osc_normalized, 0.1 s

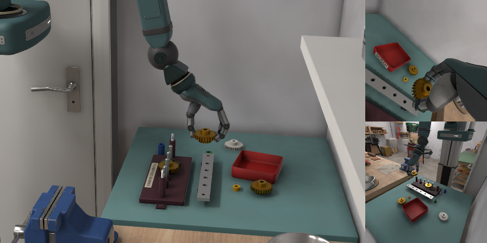R 590 -15 169, 0 0 -100, 100 -6 0, 47, tips 15 14 124, 21 76 125, 4 77 125. Camera 639 -1455 775, -7 93 -37, 100 9 3

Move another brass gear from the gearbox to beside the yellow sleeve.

[0.122, -0.037, -0.058, 0.000, 0.003, -0.008, 0.33, 0.000, 0.000, 0.000, 0.000, 0.000, 0.000, 0.000, 0.000, 0.000]
